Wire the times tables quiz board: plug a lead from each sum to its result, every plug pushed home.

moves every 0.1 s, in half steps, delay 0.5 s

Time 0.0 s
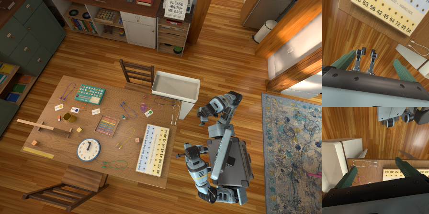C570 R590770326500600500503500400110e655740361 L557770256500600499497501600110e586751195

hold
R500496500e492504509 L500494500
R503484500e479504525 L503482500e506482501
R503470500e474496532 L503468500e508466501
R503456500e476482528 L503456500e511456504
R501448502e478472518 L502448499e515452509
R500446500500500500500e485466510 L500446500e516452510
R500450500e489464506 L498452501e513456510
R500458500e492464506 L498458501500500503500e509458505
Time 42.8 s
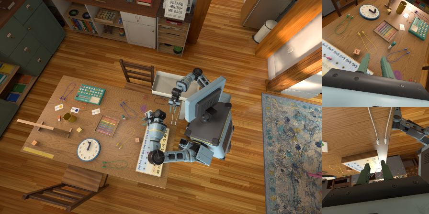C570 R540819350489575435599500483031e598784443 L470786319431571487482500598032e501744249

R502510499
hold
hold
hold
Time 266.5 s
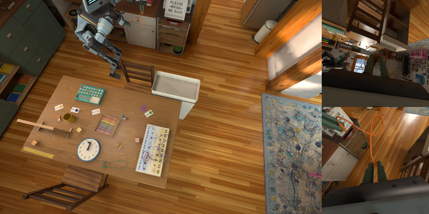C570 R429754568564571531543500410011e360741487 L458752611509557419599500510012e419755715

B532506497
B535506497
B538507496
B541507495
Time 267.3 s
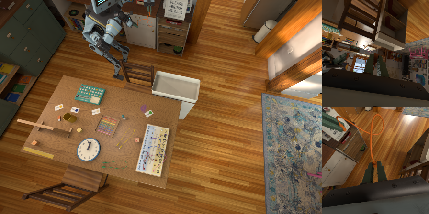C570 R450754565564571530542500409011e380741485 L480753607507557418600500509012e442755712

B555510494
B557510494
B559511494
B561511494
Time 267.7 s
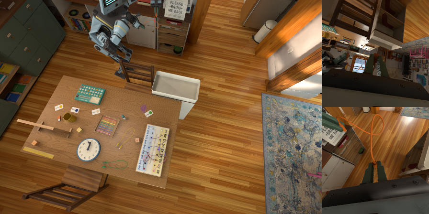C570 R468754562565571529541500409011e397741483 L499753603506557418600500507012e462755709

B564511493
B566512493
B567512493
B568512493
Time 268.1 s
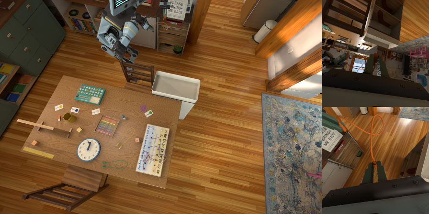C570 R491754558565571528539500408011e418741480 L522753599505557418600500506012e487755705

B570512493
B572513493
B573513492
B574513492
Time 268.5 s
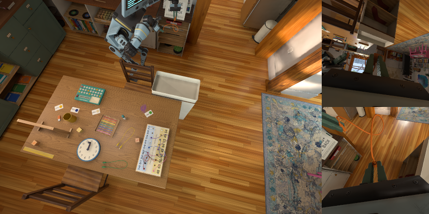C570 R514754553566571527537500407011e443741476 L546752593503557418600500504012e516755699

B574513492
B575513492
B576513492
B576514492
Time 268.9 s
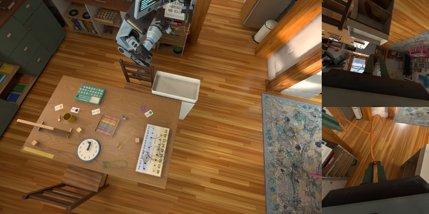C570 R546754545566571525535500406011e471741471 L579752585501557418600500502012e549755693

B576514492
B576514492
B576513492
B576513492
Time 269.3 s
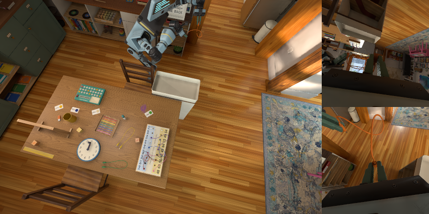C570 R577754538567571523533500406011e499741465 L611753576499557418600500499012e583755685

B575513493
B575513493
B574513492
B573513492
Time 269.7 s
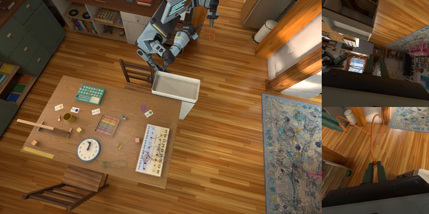C570 R608754529567571522531500405011e529741458 L643753567497557418600500497012e618755676

B571513492
B570513493
B569512493
B568512493
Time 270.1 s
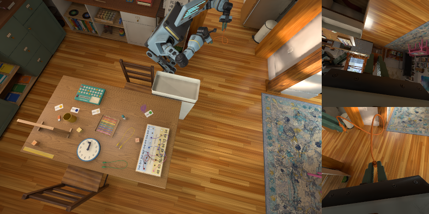C570 R636754521568571520529500404011e558741450 L671753558496557418600500495012e652755666

B566512493
B564511493
B561511494
B559511494
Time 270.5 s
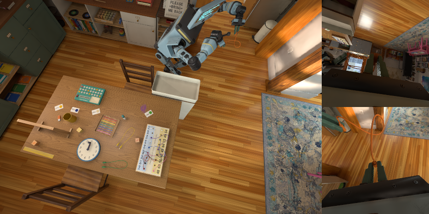C570 R668754510568571519526500404011e586741442 L705753546494557418600500492012e684755656

B557510494
B555510494
B553509495
B550509495
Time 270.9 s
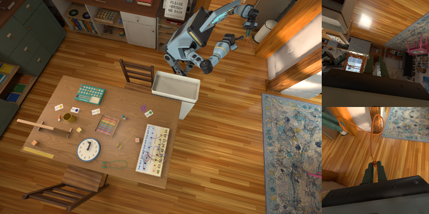C570 R695754500568571517524500403011e611741435 L732753536492557419599500490012e714755646

B547508495
B544508495
B541508496
B538507496
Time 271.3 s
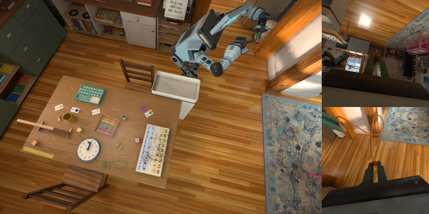C570 R718754492569571516523500403011e633741428 L756753527490557419599500488012e740755637

B535506496
B532506497
B529505497
B526505497
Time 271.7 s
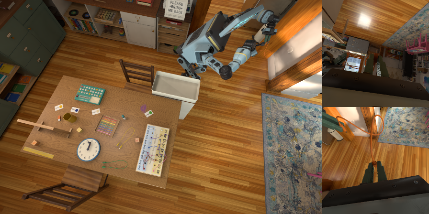C570 R737754484569571515521500402011e651741421 L775753519489557419599500487012e761755630

B522504498
B519503498
B515503498
B512502499
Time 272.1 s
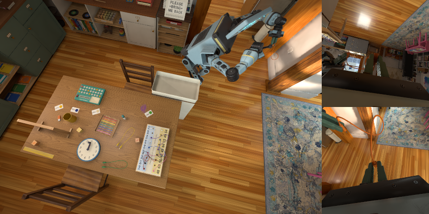C570 R751754478569571514520500402011e664741417 L790753512488557419599500486012e776755624

B508501499
B504501500
hold
hold
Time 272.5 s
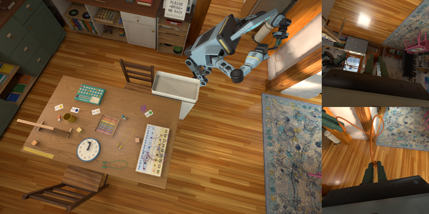C570 R760754475569571514519500402011e673741413 L799753508488557419599500485012e787755620

hold
hold
hold
B502500498
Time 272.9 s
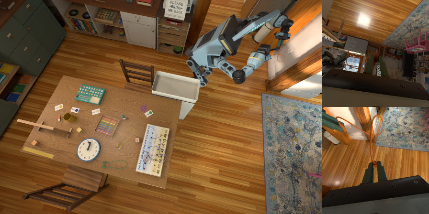C570 R764754473569571514519500402011e676741412 L803753506487557419599500485012e790755618

B505500495
B509499491
B513499486
B517499481
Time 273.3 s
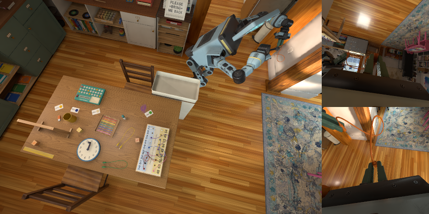C570 R763754473569571514519500402011e676741412 L802753507488557419599500485012e790755618

B522499477
B526498473
B529497469
B533497464
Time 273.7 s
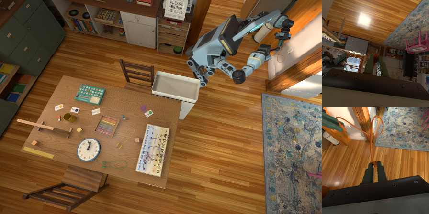C570 R764754471570571513518500402011e676741411 L803752504487557419599500483012e793755615

B537497460
B541496457
B544495454
B547495450
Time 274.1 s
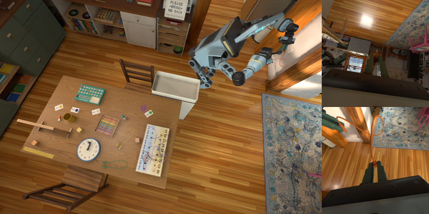C570 R766754460570571508511500401011e674741406 L808752490481557420597500477012e804755602

B550495446
B553494442
B556493440
B559493437
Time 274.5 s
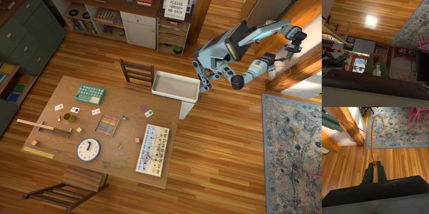C570 R767754443571571501501500400011e670741397 L812752469473557423594500467012e822755576

B562493434
B564493431
B566492429
B568491427
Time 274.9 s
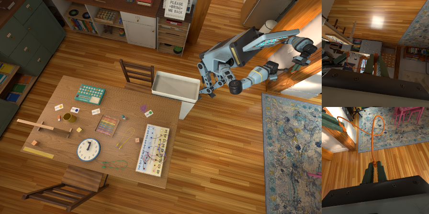C570 R766754412570571488484500401011e663741385 L814753430460557428587500451012e842755538

B570491425
B571491424
B572491422
B574491421
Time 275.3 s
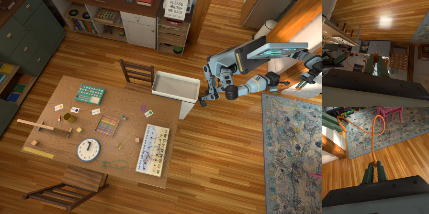C570 R758754378566571475465500406011e651741372 L809753386447557438576500435012e857755487

B575490420
B575490419
B576490419
B576490419
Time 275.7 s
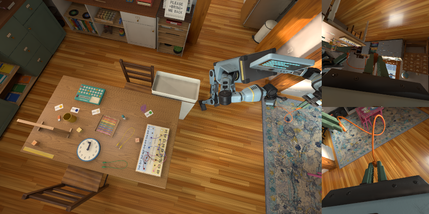C570 R741754343559571461445500417011e636741361 L792753340434557451560500420012e862755427

B576490418
B576490418
B575490419
B575490420
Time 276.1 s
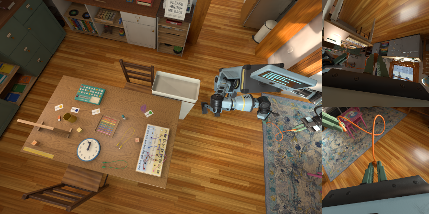C570 R715754310548571448426500432011e617741353 L764753295425557468539500408012e852755364

B574490421
B573490422
B571491423
B569491425
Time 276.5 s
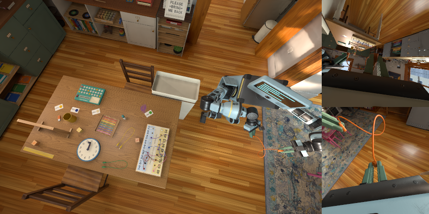C570 R681754285534571438412500452011e596741350 L724753258419557488515500401012e827755303

B568492427
B566492429
B564492431
B562493434
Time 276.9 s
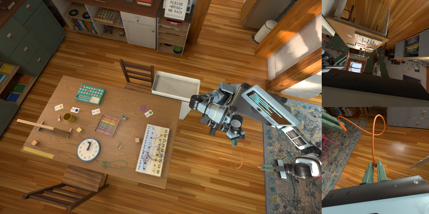C570 R642754268518571432403500474011e575741351 L678753231418557507491500400012e788755251

B560493437
B557494439
B553494442
B550495446
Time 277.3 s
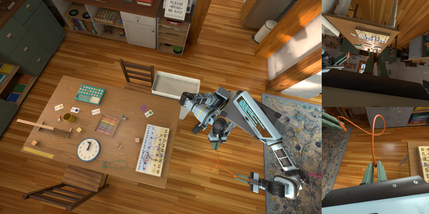C570 R604754262503571429400500496011e557741358 L631753218422557525470500405012e743755213

B547495449
B544496453
B541496456
B538496460
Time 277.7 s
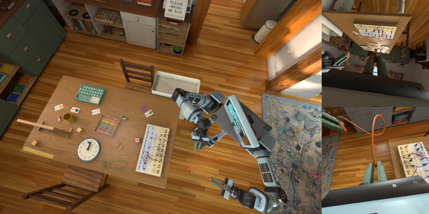C570 R570754263489571430401500515011e543741366 L589753214428557539452500412012e697755188

B534497464
B530498469
B526498473
B522498476
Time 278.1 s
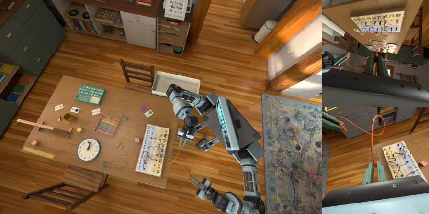C570 R544754269479571433405500531011e533741375 L555753218435557550439500421012e658755175

B517499480
B513499485
B510499490
B506500495
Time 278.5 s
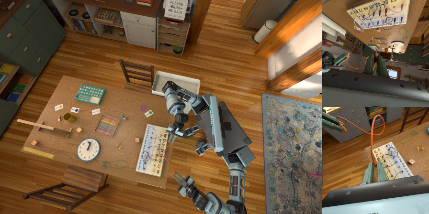C570 R526754275471571435409500541011e526741382 L531753224441558557431500428012e629755170

hold
hold
hold
hold
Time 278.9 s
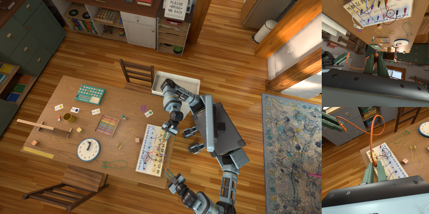C570 R517754279468571437411500546011e523741386 L519753228444558560427500432012e613755168

hold
hold
hold
R475494505 L499506524
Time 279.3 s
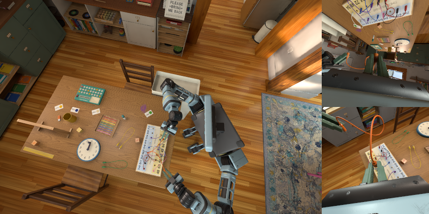C570 R515754280467571438412500547011e523741386 L516753228445557561426500433012e610755168

R445486509 L496516552
R416474515 L495528582500506500500
R404472522500498500500 L496534602500510500500
R419496549500494500500 L495542610500514500500e450500528
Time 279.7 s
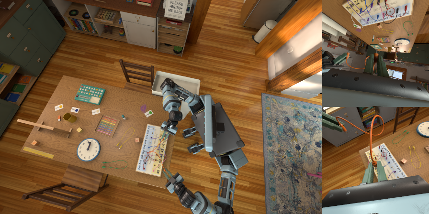C570 R515754280467571438412500547011e523741386 L516753228445557561426500433012e610755168

R444528577498492501500 L497548612500516500500e450500531
R476556593498490501500e527554589 L498554611500518500500
R498574595500488500500e539554595 L498558608500518500500
R508586582500488500500 L498566601500518500500
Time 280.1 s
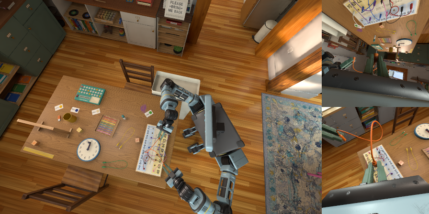C570 R505751281467571438412500547011e522743387 L516756238446557562425500434012e607755169

R508602566500488500500 L497576593500516500500
R506610552500488500500 L499582587501516502500
R506616539502488499500 L499588581500518500500
R506618529502488499500 L499596571500518500500
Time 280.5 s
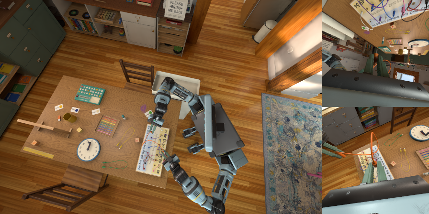C570 R492755296470571436409500542011e524751398 L515766262453558567418500443012e596755176

R502620522500490500500 L498602561500516500500e465558539
R503622516500490500500 L501608548502516499500e474566534
R503622513500490500500 L501612538500516500500e481570531
R502618509 L500612526e489568525
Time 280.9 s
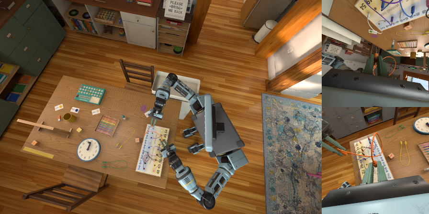C570 R493776311476570433406500534011e534764415 L514782283462557573411500454012e584762184

R499610506500496500500 L500602518500504500500e497558518
R500588503 L500584510
R498564501 L500562503
R500534500 L500534500
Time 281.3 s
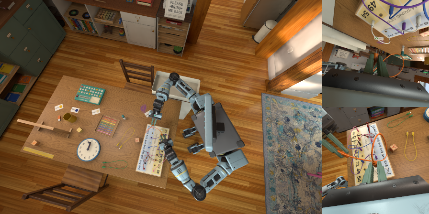C570 R494799316481571432404500527011e540772422 L514800295471558576406500465012e576775193

R502512499
hold
hold
hold
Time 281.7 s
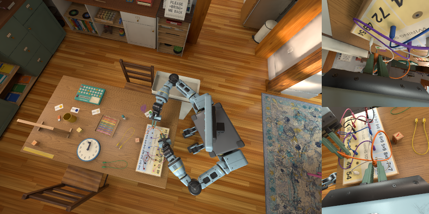C570 R494825317485570431402500522011e541777422 L514825301476557578404500471012e575788197

hold
R498498501
hold
hold
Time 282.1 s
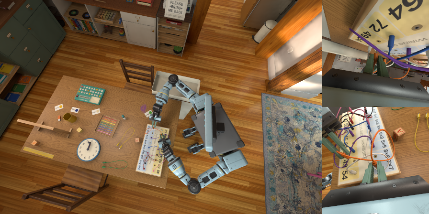C570 R494830317485571431402500522011e540779422 L514829301476557578404500471012e575791198

R500498500
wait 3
R500510500507500499500 L498510501
R499520498513500497500 L498518504
R499522498 L498522504
R500520500504502499500e495496497 L498520501
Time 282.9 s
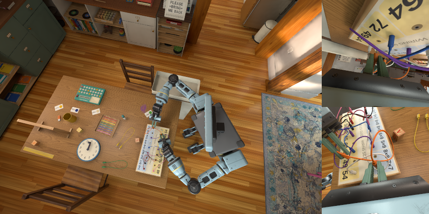C570 R494829317485571431402500522011e540778422 L514829301476557578404500471012e575790198

R503518500 L500518500
R500512500 L500514500
R500510500 L500512500
R500510500 L500512500
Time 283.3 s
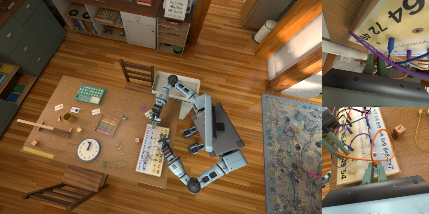C570 R494832317485574435402500522011e539779421 L514831302476557578404500471012e575792199

R500512500 L500516500
R498512501 L501518502
R498510501 L500510500500500500500
L500506500
